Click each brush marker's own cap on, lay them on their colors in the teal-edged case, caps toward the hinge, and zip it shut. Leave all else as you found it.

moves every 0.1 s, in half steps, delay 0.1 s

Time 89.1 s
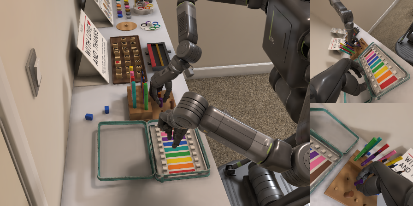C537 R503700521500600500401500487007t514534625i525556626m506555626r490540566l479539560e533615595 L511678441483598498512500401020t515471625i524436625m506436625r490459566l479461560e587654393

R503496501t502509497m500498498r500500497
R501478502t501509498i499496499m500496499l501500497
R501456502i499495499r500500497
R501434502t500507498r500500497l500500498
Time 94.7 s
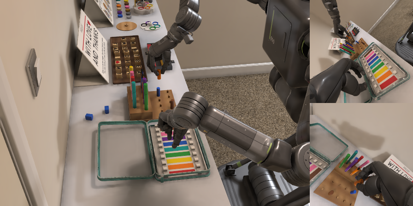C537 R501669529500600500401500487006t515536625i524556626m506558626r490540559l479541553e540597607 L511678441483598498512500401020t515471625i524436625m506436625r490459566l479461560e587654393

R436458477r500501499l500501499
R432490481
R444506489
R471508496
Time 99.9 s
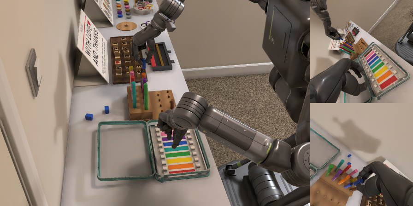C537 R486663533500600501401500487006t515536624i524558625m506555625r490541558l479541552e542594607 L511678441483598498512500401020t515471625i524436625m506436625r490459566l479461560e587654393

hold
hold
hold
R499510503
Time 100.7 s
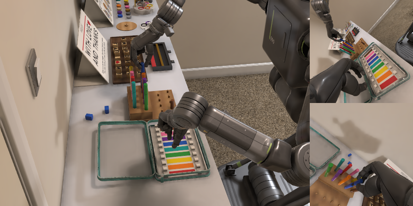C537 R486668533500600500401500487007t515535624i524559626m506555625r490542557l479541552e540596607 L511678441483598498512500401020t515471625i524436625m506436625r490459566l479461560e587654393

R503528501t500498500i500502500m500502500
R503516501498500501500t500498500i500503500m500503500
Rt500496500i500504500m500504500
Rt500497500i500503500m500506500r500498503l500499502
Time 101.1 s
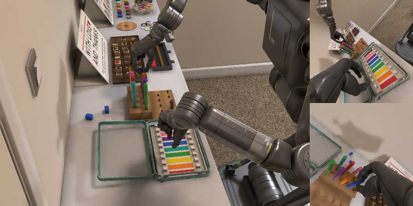C537 R486672533500600500401500487013t515533624i524562625m506559625r490542557l479541552e539598606 L511678441483598498512500401020t515471625i524436625m506436625r490459566l479461560e587654393

Rr501497504l501497503
Rr500499506l501498503
Rr500500504l501498503
R501482502r500501503l500500502
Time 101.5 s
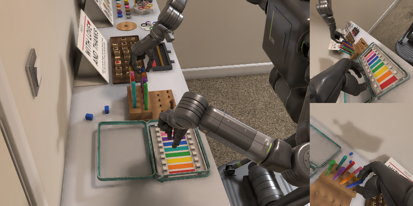C537 R486672533500600500401500487019t515530624i524564626m506564625r490539562l479539555e540598606 L511678441483598498512500401020t515471625i524436625m506436625r490459566l479461560e587654393

R503454501r500500502l500500502
R527446492r500500502
R569464477l500500502
R599494462
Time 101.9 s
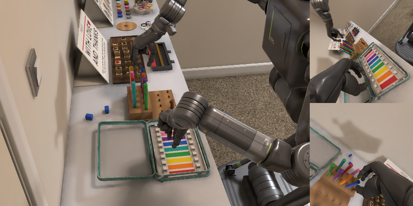C537 R489665532500600499401499487019t515530624i524564626m506564625r490540565l479539558e541595607 L511678441483598498512500401020t515471625i524436625m506436625r490459566l479461560e587654393

R608518456
R595546458
R571578462e469532448
R545598470
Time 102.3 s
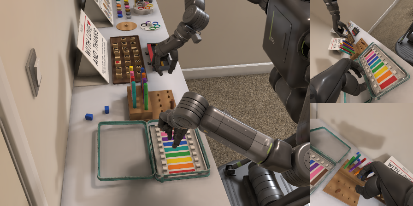C537 R509671523499600500401499487019t515530624i524564626m506564625r490540566l479539559e539594602 L511678441483598498512500401020t515471625i524436625m506436625r490459566l479461560e587654393

R529598477
R516588488
R509574496
R505562502t500505500i500494500m500495500
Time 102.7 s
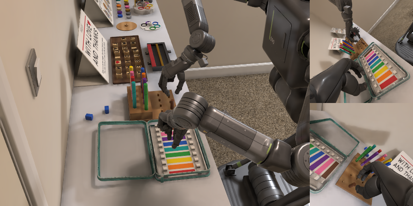C537 R514690519500600500401500487019t515530624i524564626m506564625r490540566l479539559e533605593 L511678441483598498512500401020t515471625i524436625m506436625r490459566l479461560e587654393

R503552501500500500500
R501538502t500505500i500494500m500495500
R501518502t500504500i500494500m500495500
Rt500504500i500494500m500495500
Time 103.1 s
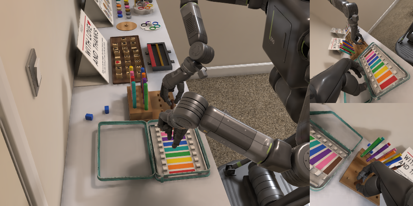C537 R514700518500600500401500487009t515535624i524558626m506559625r490540566l479539559e532614591 L511678441483598498512500401020t515471625i524436625m506436625r490459566l479461560e587654393

Rt500502499i499498499m500500499
Rt501507497i499497498m500499498r500500499l500501499
R502496504t501509497m500498498r500500497l501500497
R501476502t501508498i499496499l501501497
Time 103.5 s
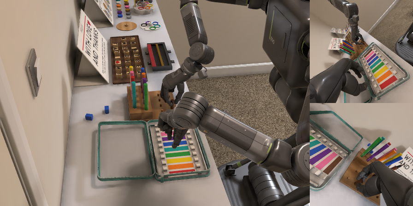C537 R514700518500600500401500487007t515536624i524556626m507558625r490540565l478539559e532614591 L511678441483598498512500401020t515471625i524436625m506436625r490459566l479461560e587654393

R501452502t500504499i499497499m499498500r500500497
R501430502i499496499r500500497l500501498
R499416507m500497499e513436518
R491404524t501505499r500501498l500501498
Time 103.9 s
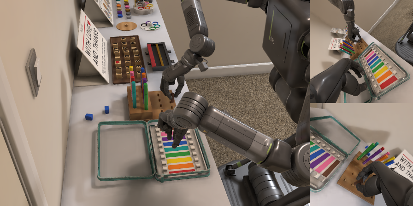C537 R514690519500600500401500487007t515536624i524556626m506558625r490540561l479540555e532609593 L511678441483598498512500401020t515471625i524436625m506436625r490459566l479461560e587654393

R484398545
R478400561
R471404566
R452420567
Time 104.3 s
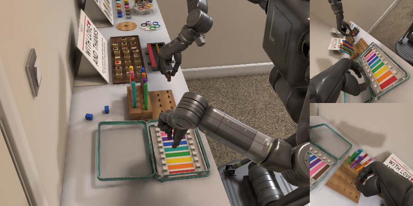C537 R510670528500600500401500488007t515535624i524556626m507557625r490541560l479541554e539595604 L511678441483598498512500401020t515471625i524436625m506436625r490459566l479461560e587654393

R432440563
R413472554
R405496542
R418512527t501507498r500501499e493510494
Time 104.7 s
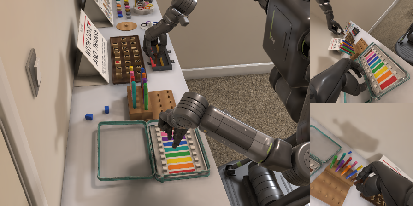C537 R495661540500600500401500487007t515535624i524556626m507557625r490541560l479541554e547591615 L511678441483598498512500401020t515471625i524436625m506436625r490459566l479461560e587654393

R440514513
R470506503t502508498r499501498l500500499
R492500502i499496498
Rt501507498l500500499
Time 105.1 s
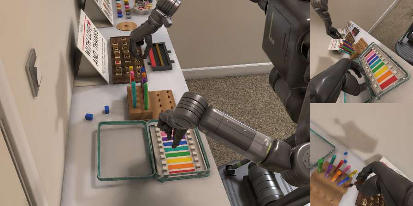C537 R485663542500600500401500487006t515536624i524556626m507558625r490542559l478541553e545593613 L511678441483598498512500401020t515471625i524436625m506436625r490459566l479461560e587654393

Rm499497499
Rt501504498i499497499
R503506501r500500501l501500501
R502516499t501505499m500498499
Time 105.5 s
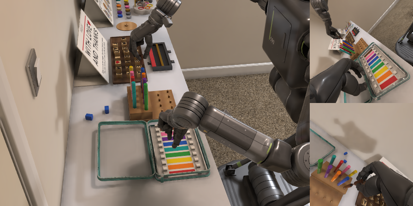C537 R485663542500600500401500487006t515536624i524556625m506557625r490542558l478541553e545593613 L511678441483598498512500401020t515471625i524436625m506436625r490459566l479461560e587654393

R502526499t500503500i500498500m500499500
R503528501t500501500i500499500m500501500r500500499l500500499
R503530501t500499500i500501500m500501500
R503528501t500499500i500502500m500502500
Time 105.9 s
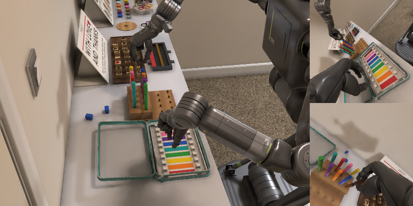C537 R485668542500600500401500488007t515535625i524557626m506558625r490542559l479541553e544596613 L511678441483598498512500401020t515471625i524436625m506436625r490459566l479461560e587654393

R503522501t500498500i500503500m500503500
R501510502t500497500i500503500m500503500
Rt500496500i500505500m500504500r500500502l500499502
Rr500498503l501498503
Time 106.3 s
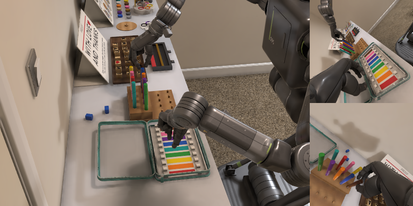C537 R485672542500600500401500487014t515532625i524560626m506561625r490542558l478541553e543598613 L511678441483598498512500401020t515471625i524436625m506436625r490459566l479461560e587654393

Ri499503500r500497504l501498503
R503496501r500498503l501498503
R503480501r500500502l500500502
R503464501500500504500r500500502l500500502
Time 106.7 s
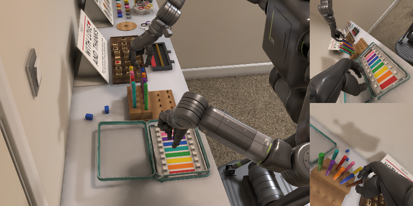C537 R485672542500600500401500487019t515530625i524564626m506564625r490539563l479538557e543598613 L511678441483598498512500401020t515471625i524436625m506436625r490459566l479461560e587654393

R504458503498500519500r500500502
R508464503496500533500r500500502l501500502
R508474503495500536500
R507480501496500529500r500501501l500501501
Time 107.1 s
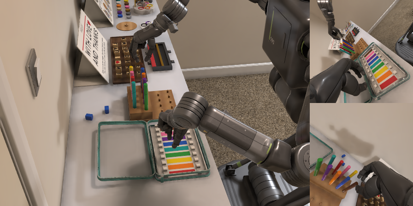C537 R485665542485599498402485488019t515530625i523564626m506564625r490539565l479538559e546597616 L511678441483598498512500401020t515471625i524436625m506436625r490459566l479461560e587654393

R504490500497500517500r500501501
R503496501
R501498502
hold
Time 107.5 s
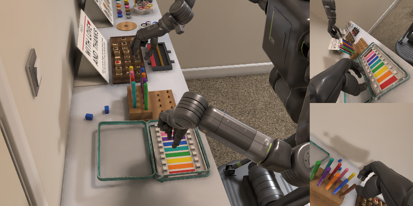C537 R485663542475597497404474488019t515530625i523564626m506564625r490540566l478539559e547599618 L511678441483598498512500401020t515471625i524436625m506436625r490459566l479461560e587654393

hold
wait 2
Rt515506500i502513501m501506502r500500501
Rt539523491i503541497m501528505r500500517l500499506
Rt548541476i503561484m500557498r496527548l497508530
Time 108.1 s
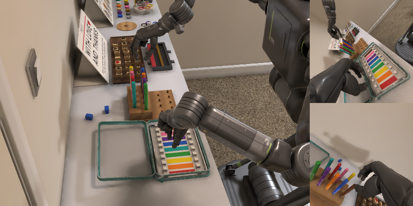C537 R485663542475597497404474488023t525533625i525573627m506568627r490540567l478539560e547598618 L511678441483598498512500401020t515471625i524436625m506436625r490459566l479461560e587654393

Rt533553462i501556476m498568484r493579545l487542543
Rt502553457i500537476m498556474r493597513l480575522
Rm498526483r497573482l483568497
Rt490514489i500504496m499510491r500522488l495532489
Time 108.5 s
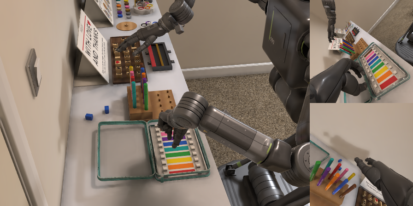C537 R485663542475597497404474488032t565595580i527639602m505645610r483627613l462597602e547598618 L511678441483598498512500401020t515471625i524436625m506436625r490459566l479461560e587654393

Rt496500501i496489510m499497503r500503498l500508494
Rt498486510i491461525m499456519r501474514l501495503
Rt491473513i491429526m500410503r504432510l506465511
Rt480461508i496424512m502409464r507410475l515431493
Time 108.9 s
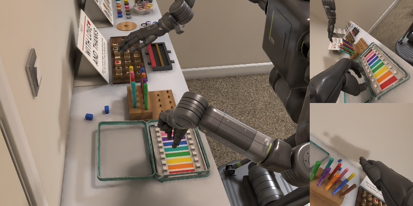C537 R485663542475597497404474488008t555594583i520615620m503618624r484621615l460610595e547598618 L511678441483598498512500401020t515471625i524436625m506436625r490459566l479461560e587654393

Rt468456495i499450500m503446453r505436450l515436466
Rm502485471r503475458l504465461
Rt487484495i499497499m501497492r501496483l505493475
Rt496495498i500497499m500500494r500499494l504500491
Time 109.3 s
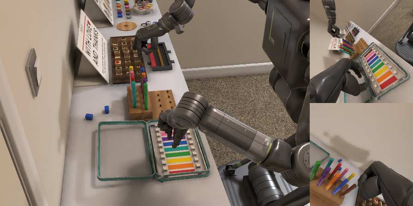C537 R485663542475597497404474488000t524548582i517552625m506543580r490541571l476539566e547598618 L511678441483598498512500401020t515471625i524436625m506436625r490459566l479461560e587654393

R503500501t498498499i501496499r500500496l502500496
R505510502t498498499l501500498
R508520503i501496499
R506524504i500498500
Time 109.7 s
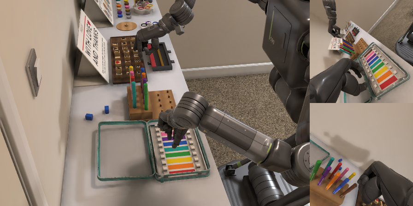C537 R485664542475597497404474488000t521544580i517548624m506544575r490540567l478539560e547599618 L511678441483598498512500401020t515471625i524436625m506436625r490459566l479461560e587654393

R504524503
R503524501i500501500
R503522501e494510496
R504528503e496508495
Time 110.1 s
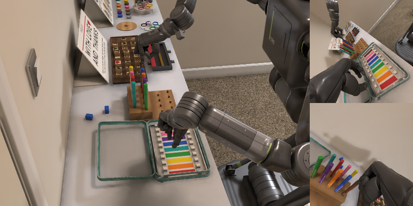C537 R485669542474596496404474488000t521544580i518546624m506544575r490540567l478539560e546602618 L511678441483598498512500401020t515471625i524436625m506436625r490459566l479461560e587654393

R504534505i500501500
R503534505501500497500
hold
Ri499504501
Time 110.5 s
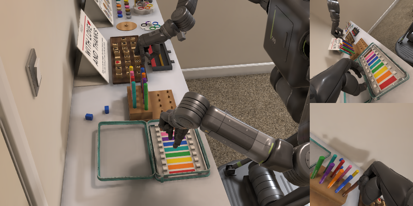C537 R486669542472596496405472488000t521543580i518545624m506544575r490540567l478539560e546602618 L512678441482598498512500401020t515471625i524436625m506436625r490459566l479461560e587654393

hold
hold
Ri499502501
R503518507
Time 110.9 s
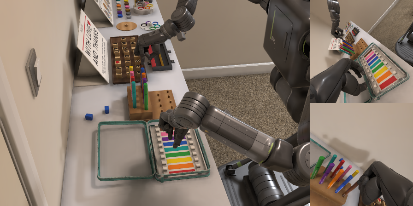C537 R485669541472596495405471488000t521543580i517546624m506544575r490540567l478539560e546602618 L512678441482598498512500401020t515471625i524436625m506436625r490459566l479461560e587654393

R503488505i499503501
R503474488
R504470456
R510488447i500499500
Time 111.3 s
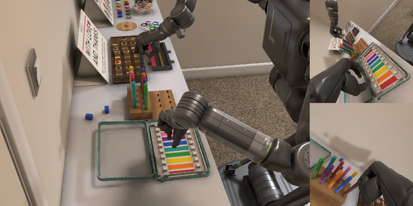C537 R486666540474597496404474488000t521544580i517550625m506544575r490540567l478539560e546600617 L511678441483598498512500401020t515471625i524436625m506436625r490459566l479461560e587654393

R509506463i500498499
R505520487
R502526499
R502528504i500502501
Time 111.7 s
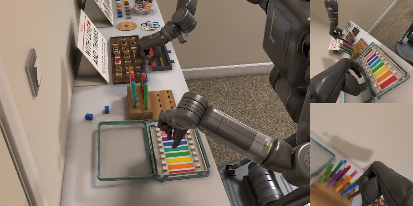C537 R487668533474597497404474488000t521544580i518546624m506544575r490540567l478539560e542600611 L511678441483598498512500401020t515471625i524436625m506436625r490459566l479461560e587654393

R502530504
R503534505
R503536507i499502500
hold
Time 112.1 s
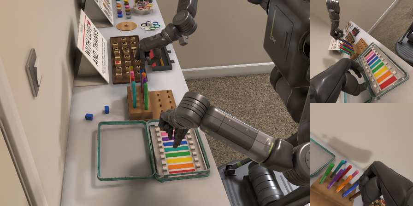C537 R487669533472596496405472488000t521544580i517548624m506544575r490540567l478539560e541602611 L512678441482598498512500401020t515471625i524436625m506436625r490459566l479461560e587653393

R502534508i499502501
Ri500501500
Ri500502501
R502530508i500501500
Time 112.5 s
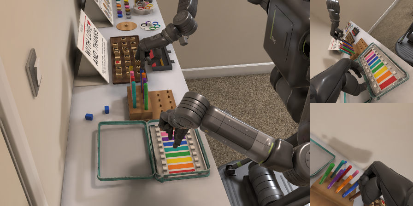C537 R487669532472596495405471488000t521544580i517548625m506544575r490540567l478539560e541603611 L512678441482598498512500401020t515471625i524436625m506436625r490459566l479461560e587654393

R502506508i500499500e500488496 Le500502500
R501480502i500499500
R502472472
R508474446
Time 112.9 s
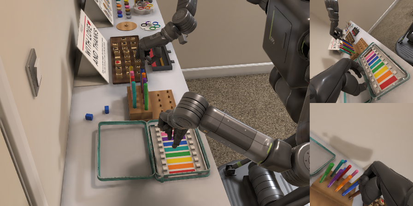C537 R487667532474597496404474488000t521544580i517548625m506544575r490540567l478539560e541600610 L511678441483598498512500401020t515471625i524436625m506436625r490459566l479461560e587654393

R511500453
R509516476
R503524496
R501526502
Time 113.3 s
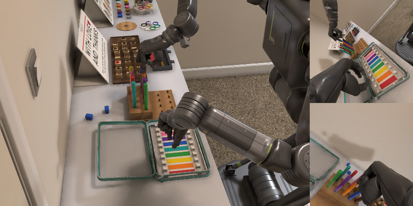C537 R488668524474597497404474488000t521544580i517547624m506544575r490540567l478539560e538600603 L511678441483598498512500401020t515471625i524436625m506436625r490459566l479461560e587654393

R502528504
R504536503
R504536505
hold
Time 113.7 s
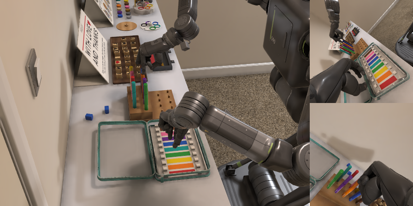C537 R488669524472596496405472488000t521544580i517549625m506544575r490540567l478539560e537602602 L512678441482598498512500401020t515471625i524436625m506436625r490459566l479461560e587654393

hold
hold
R503504505
R504478500
R502470472i500498499
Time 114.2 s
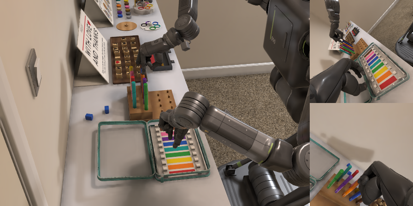C537 R488669524473596496405472488000t521544580i517549625m506544575r490540567l478539560e537602603 L512678441483598498512500401020t515471625i524436625m506436625r490459566l479461560e587654393

R508476447e485480445
R511498453i500501500
R507514477i500502501
R503524496i500502501
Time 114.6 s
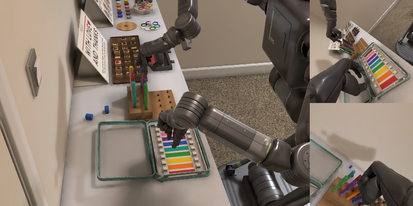C537 R489665517474597497404474488000t521544580i518545624m506544575r490540567l478539560e535598595 L511678441483598498512500401020t515471625i524436625m506436625r490459566l479461560e587654393

R502528504
R502528504i499501500
R504536503i499501500
Ri499502501
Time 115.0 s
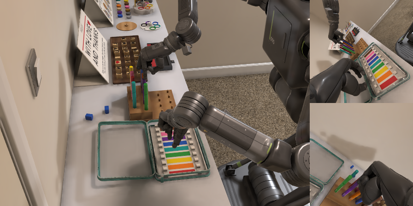C537 R489669515473596496405473488000t521544580i517547624m506544575r490540567l478539560e534601594 L511678441483598498512500401020t515471625i524436625m506436625r490459566l479461560e587654393

R503534507i500501500
Ri499502501
hold
Ri500502501
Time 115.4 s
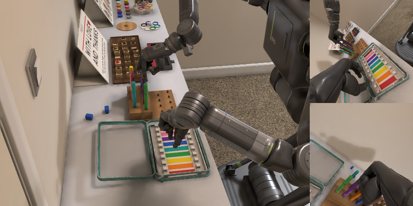C537 R489669515472596495405471488000t521544580i517549625m506544575r490540567l478539560e534601594 L512678441482598498512500401020t515471625i524436625m506436625r490459566l479461560e587654393

R499520507i500499500
R501490506
R501474488i500497499
R505470458
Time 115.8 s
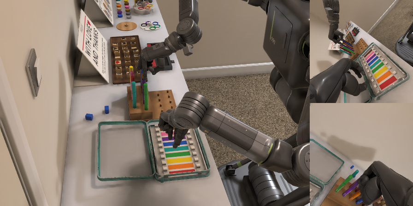C537 R489668515474596496404473488000t521544580i517549625m506544575r490540567l478539560e534601594 L511678441483598498512500401020t515471625i524436625m506436625r490459566l479461560e587654393

R510488447i500499500
R510508464
R505520487
R501526502
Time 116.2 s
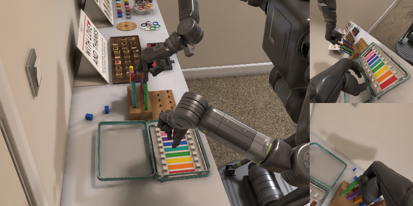C537 R490666507474597497404474488000t521544580i517547624m506544575r490540567l478539560e533599587 L511678441483598498512500401020t515471625i524436625m506436625r490459566l479461560e587654393

R502526504
R504532505
R504536505i500502501
hold
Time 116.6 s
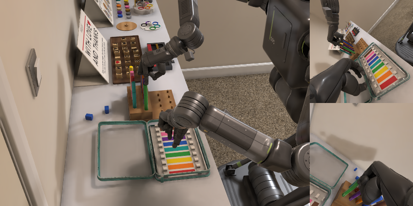C537 R490669506473596496405472488000t521544580i517547624m506544575r490540567l478539560e532602586 L511678441483598498512500401020t515471625i524436625m506436625r490459566l479461560e587654393

hold
Ri500498499
Ri500497499
R500530509i500498499
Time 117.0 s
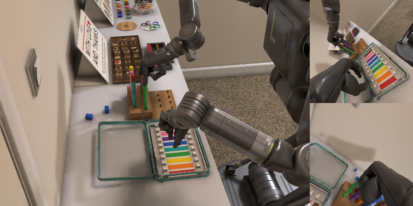C537 R490669506472596495405471488000t521544580i517551625m506544575r490540567l478539560e532602586 L512678441482598498512500401020t515471625i524436625m506436625r490459566l479461560e587654393

R502510508i500499500
R495486509i500497499
R471476514i501496499
R449472517
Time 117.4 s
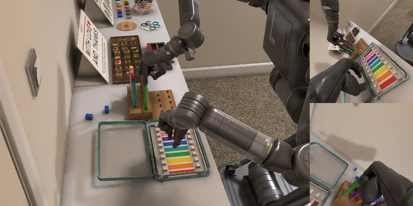C537 R490668507474596496404474488000t521544580i517549625m506544575r490540567l478539560e532601586 L511678441483598498512500401020t515471625i524436625m506436625r490459566l479461560e587654393

R449486517i500499500
R462498513i500501500
R479512508
R494520505
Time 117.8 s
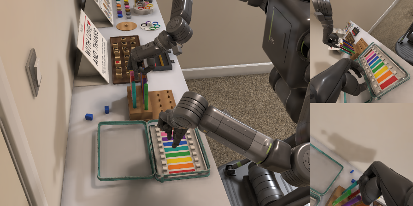C537 R480666509475597497404474488000t521544580i518546624m506544575r490540567l478539560e533600588 L511678441483598498512500401020t515471625i524436625m506436625r490459566l479461560e587654393

R501524502i499502501
R503524501i499502501
R504526503
R504534505i500501500
